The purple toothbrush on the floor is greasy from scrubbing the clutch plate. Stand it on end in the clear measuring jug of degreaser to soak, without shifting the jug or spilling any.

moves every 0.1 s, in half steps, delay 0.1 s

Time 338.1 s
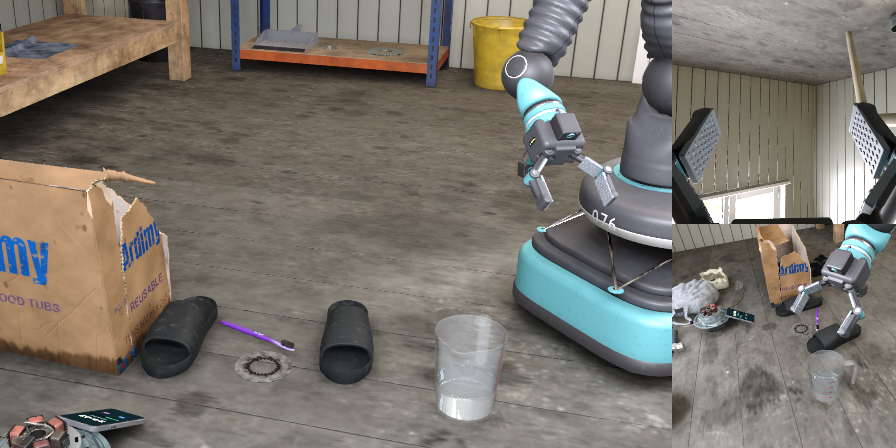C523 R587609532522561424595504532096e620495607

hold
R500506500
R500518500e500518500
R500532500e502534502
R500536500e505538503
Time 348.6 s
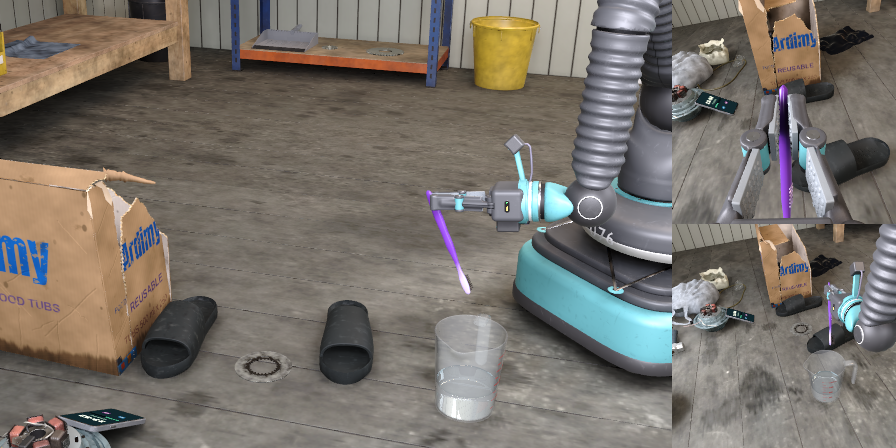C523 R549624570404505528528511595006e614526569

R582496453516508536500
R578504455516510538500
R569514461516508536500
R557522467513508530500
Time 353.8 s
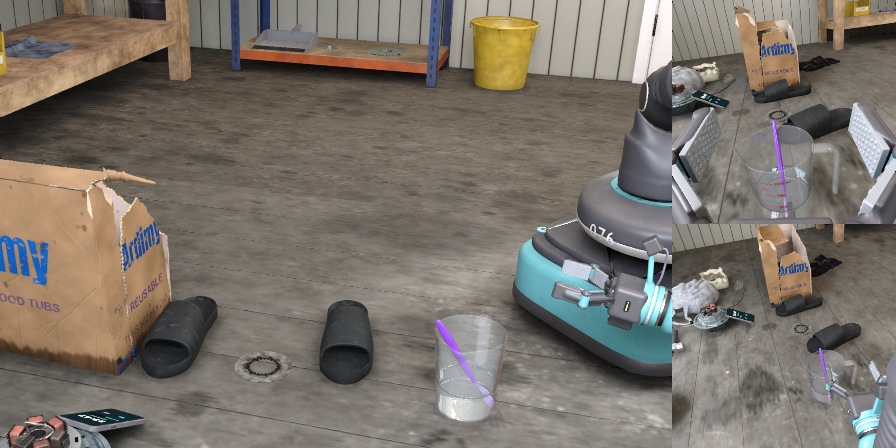C523 R590648553408487538537507592096e644559536

hold
hold
hold
hold
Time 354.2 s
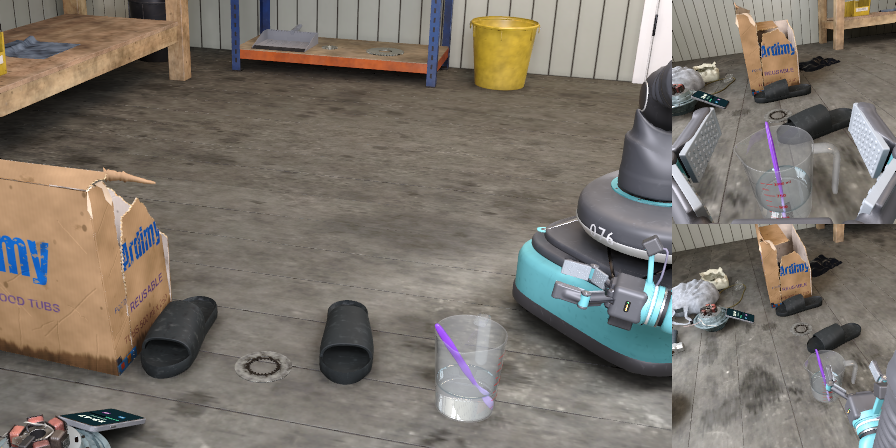C523 R590648553408487538537507592096e644559536

hold
hold
hold
hold
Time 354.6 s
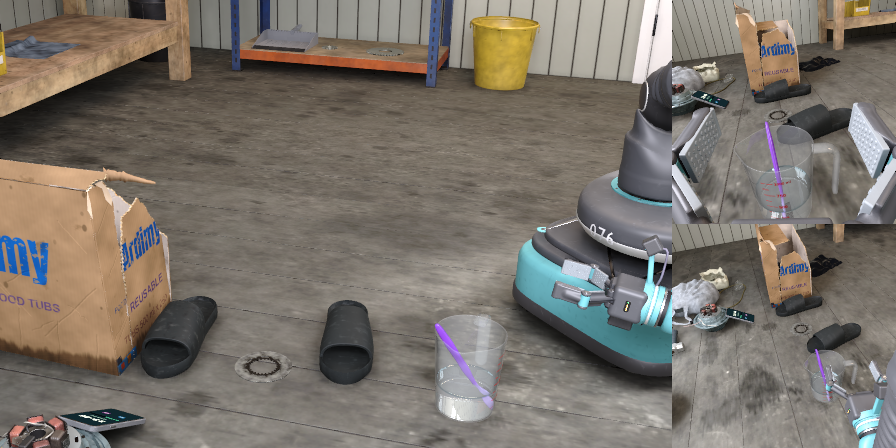C523 R590648553408487538537507592096e644559536

hold
hold
hold
hold
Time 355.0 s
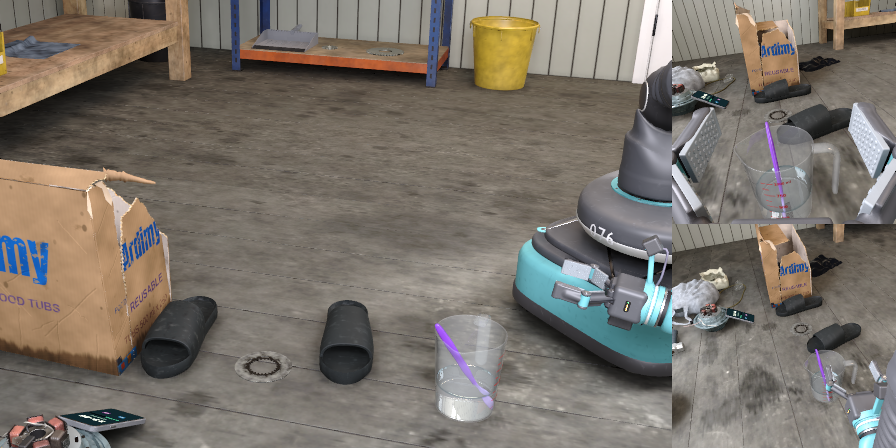C523 R590648553408487538537507592096e644559536

hold
hold
hold
hold
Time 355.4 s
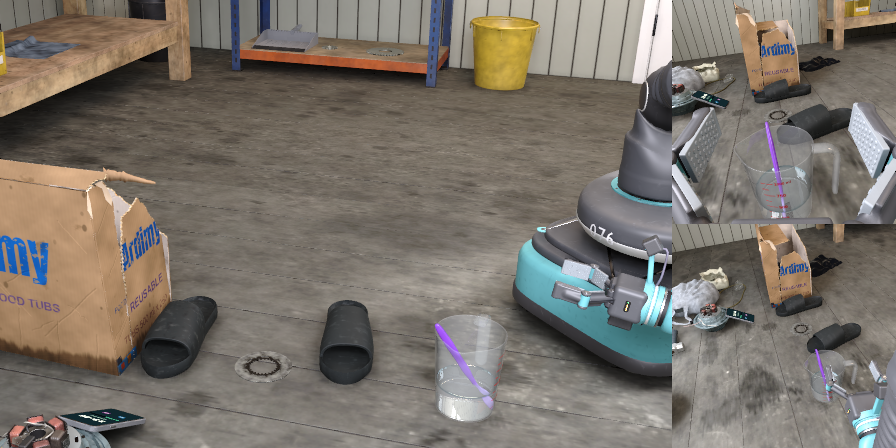C523 R590648553408487538537507592096e644559536

done
